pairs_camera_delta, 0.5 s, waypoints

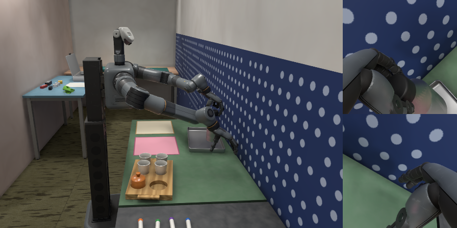R 269 186 1410, -2 95 31, 100 3 -5, 96, tips 17 -13 122, 29 106 123, 6 107 125, -18 107 121. L 263 -3 1655, -2 95 31, -99 -5 9, 41, tips 18 -16 124, 26 -74 125, 6 -73 125, -14 -43 56. Base. Camera 736, 2 -95 -31

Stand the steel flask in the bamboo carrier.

R: position x=-1 y=+0 z=-2 | L: position x=-1 y=-1 z=-2 grip=-15 thumb thumb_x=+3 thumb_y=-39 thumb_z=-13 index index_x=-2 index_y=+22 index_z=-6 middle middle_x=+0 middle_y=+20 middle_z=-7 ring ring_x=+0 ring_y=+0 ring_z=+0 | base forward=+0 left=+0 turn_left=-8.2
